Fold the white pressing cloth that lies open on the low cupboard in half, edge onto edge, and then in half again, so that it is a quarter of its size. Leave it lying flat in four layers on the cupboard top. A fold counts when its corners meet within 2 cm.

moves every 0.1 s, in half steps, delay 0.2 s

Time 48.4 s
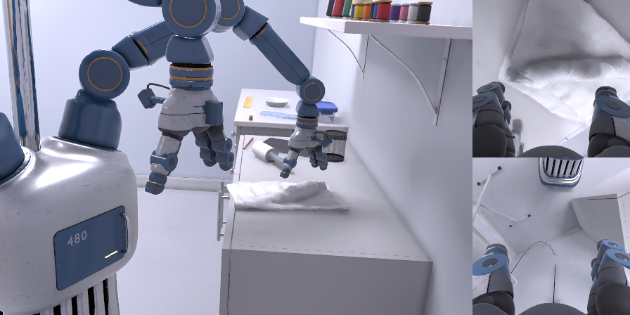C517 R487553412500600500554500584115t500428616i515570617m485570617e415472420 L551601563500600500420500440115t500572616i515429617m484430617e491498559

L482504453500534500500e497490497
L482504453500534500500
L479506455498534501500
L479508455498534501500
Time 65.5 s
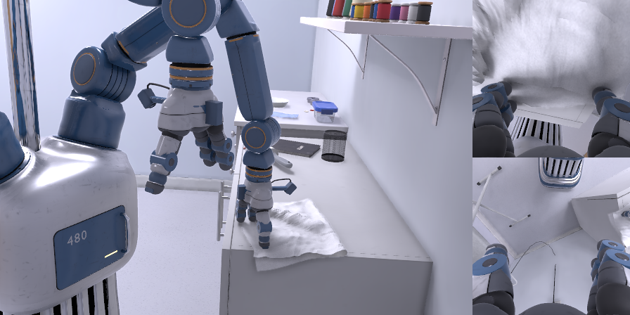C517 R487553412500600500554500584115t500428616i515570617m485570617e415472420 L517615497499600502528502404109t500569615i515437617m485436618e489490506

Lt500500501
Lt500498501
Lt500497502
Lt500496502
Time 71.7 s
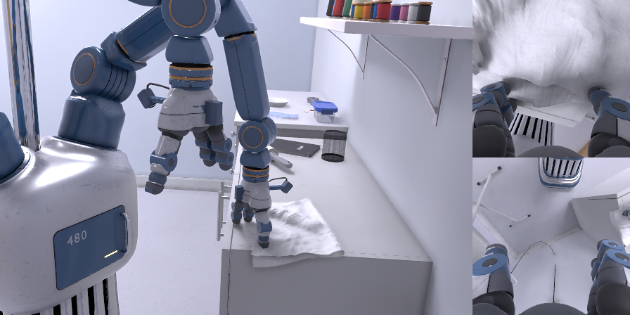C517 R487553412500600500554500584115t500428616i515570617m485570617e415472420 L516615497501600500537499407111t500567617i515433618m485433618e489489507

L500502508500502500500
L500502508500502500500i500498499
L498500506500502500500t500501500
L499500504t500498501
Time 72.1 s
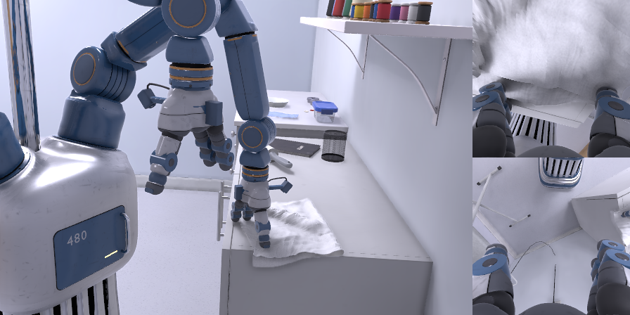C517 R487553412500600500554500584115t500428616i515570617m485570617e415472420 L515616498501600500535500406115t500574614i515429618m485430617e489489507

L499500502498502499500
hold
Li500501500
hold
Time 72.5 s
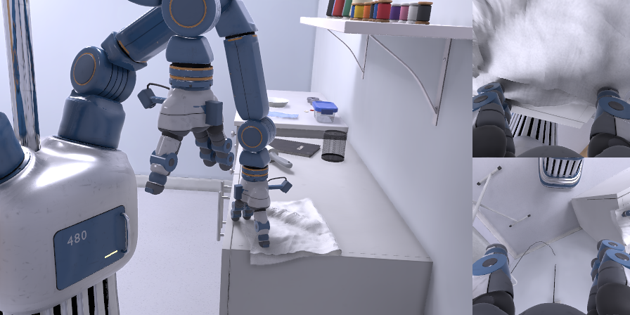C517 R487553412500600500554500584115t500428616i515570617m485570617e415472420 L515616499501600500533500406115t500573615i515428617m485430617e489489508

hold
hold
L500498500503500505500i500501500
L502496501506500510500t500499501
L502494499505500512500
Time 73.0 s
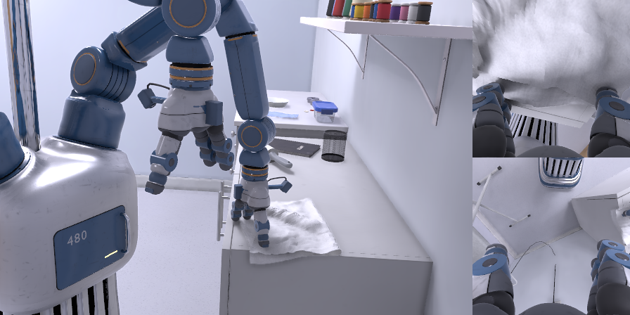C517 R487553412500600500554500584115t500428616i515570617m485570617e415472420 L515615499499600500533501406115t500572615i515429617m485430617e489489508

L501496498506500510500t500498501i500504500m500503500
L501498498504500507500t500490500i500509500m500509500
L501498496502500507500t500488500i500513500m500512500
L499500496501498504500t500488500i500512500m500511500
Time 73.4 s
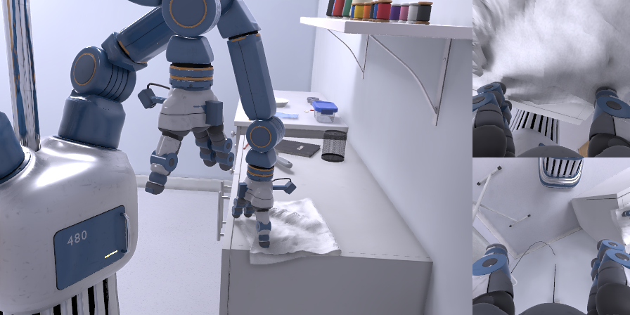C517 R487553412500600500554500584115t500428616i515570617m485570617e415472420 L516614498492600504533506406114t500570616i515434617m485433618e490490507

L499502496501496502500t500489500i500512500m500511500e505506504
L500502494501496502500t500490500i500505500m500505500e505506504
L499500496501496504500t500495500i500505500m500504500e502506499
L499502496t500495500m500504500
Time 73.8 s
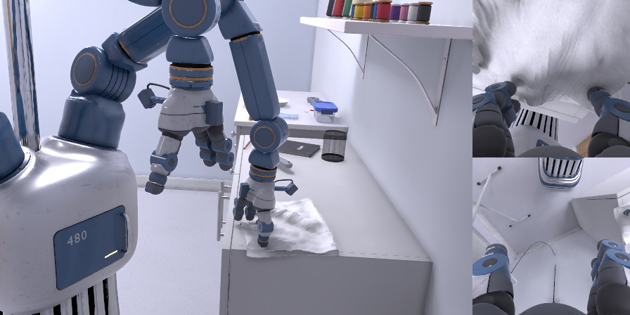C517 R487553412500600500554500584115t500428616i515570617m485570617e415472420 L516614497489599504535507407089t500558616i515447617m485446618e491491507

L501502496501496502500t500498500i500502500m500501500
L499502496501496502500t500490500i500508500m500507500
L499502496501496502500t500498500i500501500m500500499
L499502496501496504500t500491500i500507500m500506500
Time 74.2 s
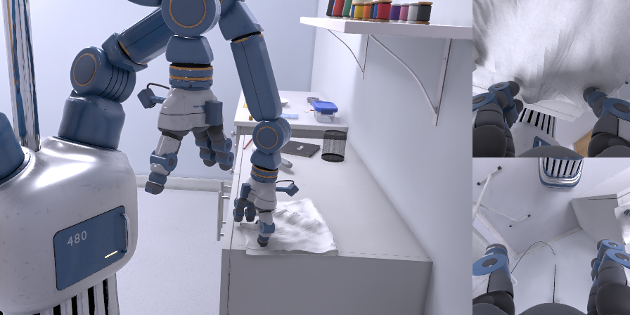C517 R487553412500600500554500584115t500428616i515570617m485570617e415472420 L516614496487599503537508407082t500554616i515450617m485448618e491491507

L499504496t500501500i500498500m500499500
L499504496501496502500
L499502496501496502500
L502504494501498502500t500503500m500499500
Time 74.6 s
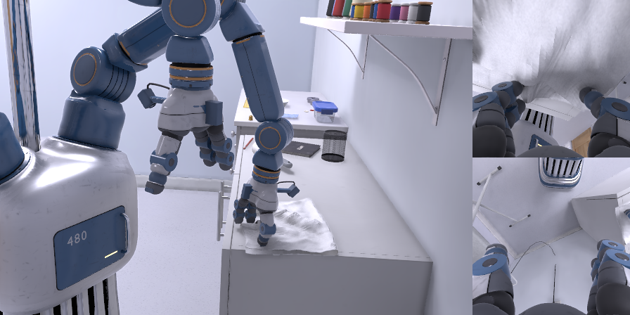C517 R487553412500600500554500584115t500428616i515570617m485570617e415472420 L516614495485599503540508409076t500550616i515452617m485450618e491492507

L501506496499498502500
L498506499496498501500
L498508499496498499500
L500508500495500496500t500502501
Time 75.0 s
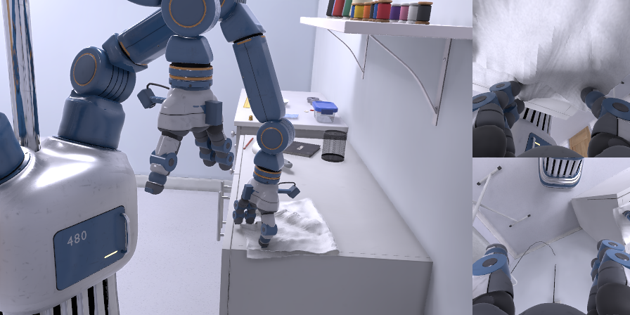C517 R487553412500600500554500584115t500428616i515570617m485570617e415472420 L516614494485599500541507409079t500552616i515450617m485450618e492492508

L500508500495500496500
L500508500496500499500
L499508502498500499500t500501500
Lt500501500i500501501
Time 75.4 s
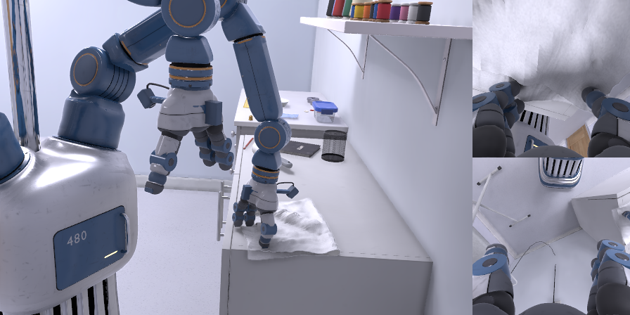C517 R487553412500600500554500584115t500428616i515570617m485570617e415472420 L516615494487599496541502409081t500553616i515450617m485450618e492492511

Lt500497500i501504501m500502500
Lt500493500i501506501m500505500
Lt500492500i501507500m500506500
hold
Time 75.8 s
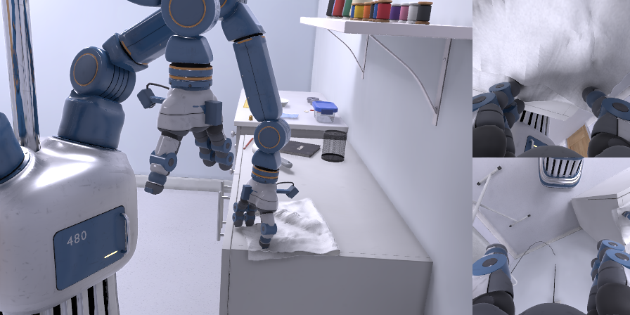C517 R487553412500600500554500584115t500428616i515570617m485570617e415472420 L517615494487599496541502409079t500553616i515450617m485451618e492492510

Li501507500
Lm500502500
L498508499t500498500
hold
Lt500499500
L498508501498500501500
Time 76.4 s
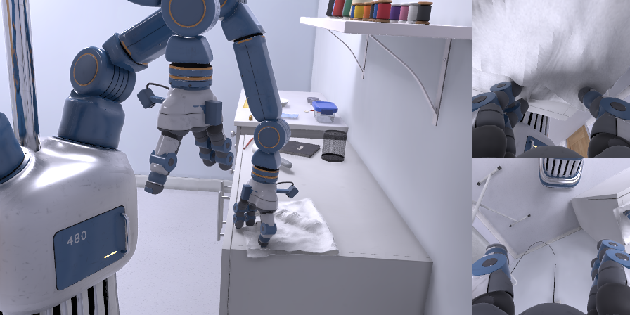C517 R487553412500600500554500584115t500428616i515570617m485570617e415472420 L516615494488599496541502409072t500548616i515452617m485456618e492492511

Li500504501m500499500
L499508502t500504500i500500501m500495500
L499508502496502499500t500511501i500491502m500487501
L499508504t500515500i500485501m500483500
L496508507498502501500t500513499i501484500m500485499
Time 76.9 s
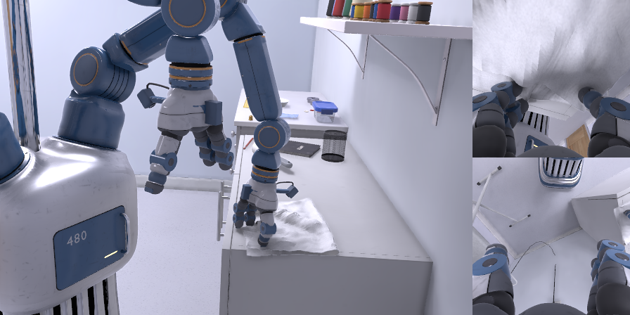C517 R487553412500600500554500584115t500428616i515570617m485570617e415472420 L516615494487599496541501409073t500549616i515453617m485454618e492492511

L495510509498502501500t500508499i501482499
L497510510i501483497
L497508512498502501500i502485497
L495506509498504501500
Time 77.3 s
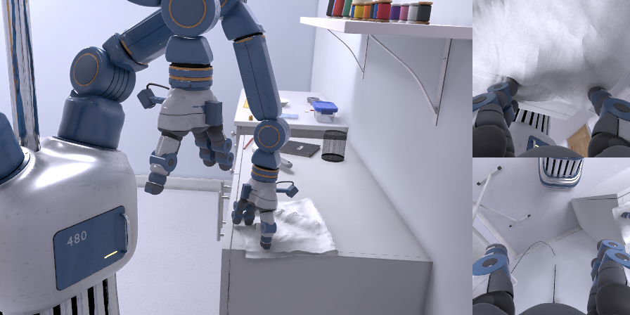C517 R487553412500600500554500584115t500428616i515570617m485570617e415472420 L516615495488599496540501408101t500563616i514441618m485438618e492492512

L496502507
L498502508498502499500i501498499
L498502506i500501500
L499502504i500503501
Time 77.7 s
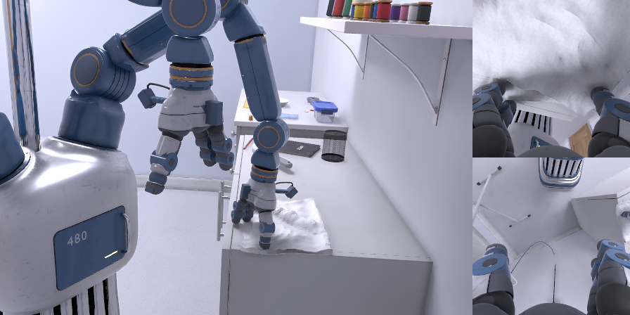C517 R487553412500600500554500584115t500428616i515570617m485570617e415472420 L516616496487599495538500407109t500565616i516430616m485437617e493492514

Li500504501
Li500505502
Lt500499501i500506502
Li500507502
L499500502i500507502
L499494502i500508502
L500486500i500507502
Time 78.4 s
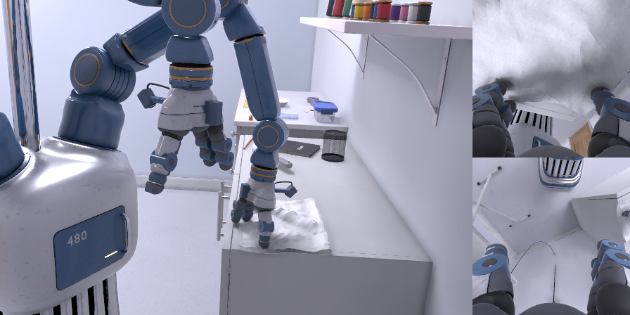C517 R487553412500600500554500584115t500428616i515570617m485570617e415472420 L516616497487599495537500407108t500565616i515433616m485437617e493492514

L500476500i500504501
L499470502i500499500
L500468508501502496500t500500499
L500468515502504492500t500499499i500502499m500503500
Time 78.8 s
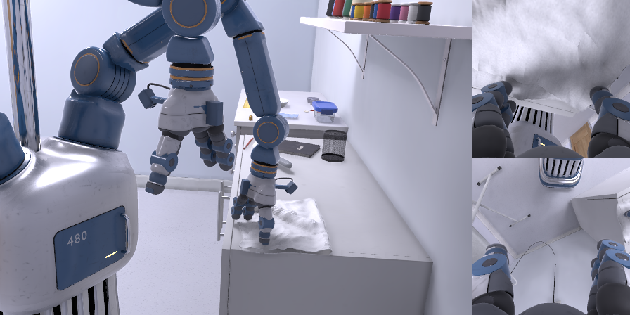C517 R487553412500600500554500584115t500428616i515570617m485570617e415472420 L516612497487599495537500407103t500564616i515439618m485437617e491488515

L501466527503506488500t500496499i500504499m500505500
L502466536506506487500t500495500i500504500m500505500
L502472536506506487500t500495500i500504500m500505500
L503480528505506489500t500497501m500503501
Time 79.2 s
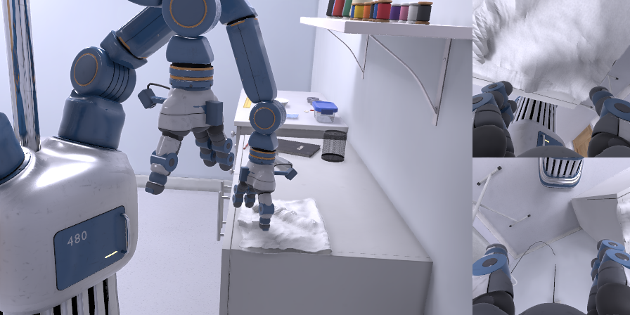C517 R487553412500600500554500584115t500428616i515570617m485570617e415472420 L516604502494600497534499406099t500562616i515441617m485440617e485481517

L501488517t500491501i500508501m500507501
Lt500498500i500502500m500502500
L500500500500500500500t500494500i500505500m500505500
Lt500502500i500498500m500499500
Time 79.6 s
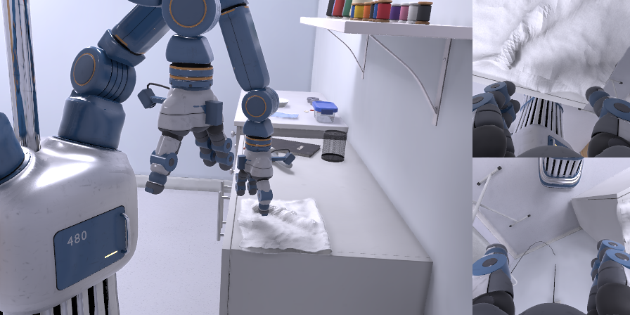C517 R487553412500600500554500584115t500428616i515570617m485570617e415472420 L516601507500600500531500405088t500556617i515446618m485445618e482478518

L498500501500502500500t500499500i500502500m500501500
L500500508500512500500t500494500i500507500m500507500
L501502517501522498500t500490500i500511500m500511500
L502504523501528498500t500490500i500511500m500511500
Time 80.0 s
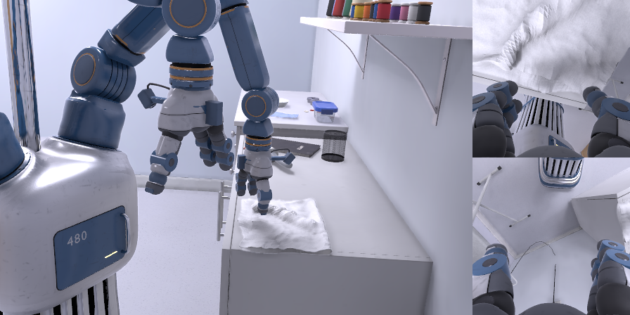C517 R487553412500600500554500584115t500428616i515570617m485570617e415472420 L516601507500600500527500404083t500554616i515448618m485447618e482478518

L502504523500532500500t500489500i500512500m500511500
L501504525502534501500t500489500i500512500m500512500
L501504525502534501500t500488500i500512500m500512500
L501504525500534500500t500487499i500512499m500513499
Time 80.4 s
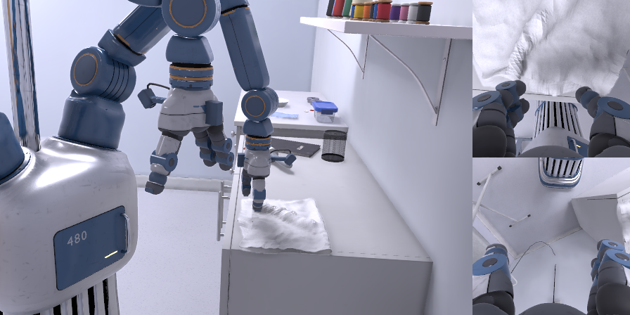C517 R487553412500600500554500584115t500428616i515570617m485570617e415472420 L517602512500600501504501400058t500541617i515461618m485460618e483478523

L503504528501534498500i500509500m500510500
L503504528501534498500t500492497i500506498m500506498
L501504525500534500500t500498500i500502500m500502500
L501504525502534501500t500498500i500501500m500502500
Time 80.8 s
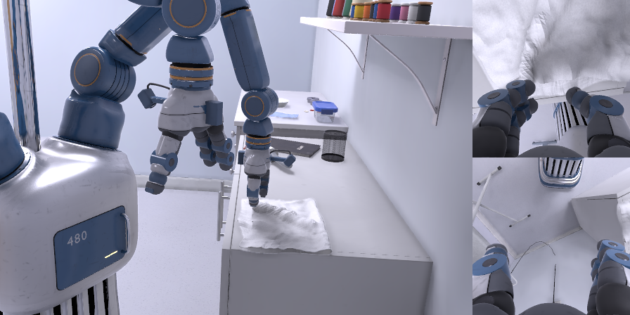C517 R487553412500600500554500584115t500428616i515570617m485570617e415472420 L517603518501600501477501403035t500529616i515472617m485471617e484479528

L501504527502534501500t500491497i500508498m500508498
L501502525500534500500t500499500i500501500m500502500e503504532
L501502527500534500500t500497499i500503499m500503499e501504534
L503504528501534498500t500492497i500507497m500507497e501504527
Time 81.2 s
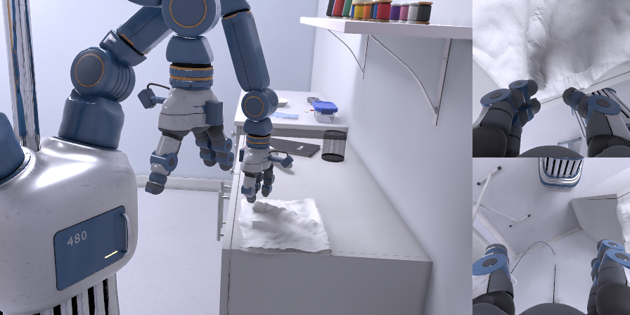C517 R487553412500600500554500584115t500428616i515570617m485570617e415472420 L518604524501600501453502412026t500524614i515476616m485476616e484480534

L501506525501534498500t500500501i500500501m500501500
L501504525502534501500t500496499i500504499m500504499
L503504528502534501500t500505503i500497502m500497502
L503504526500536500500t500504502
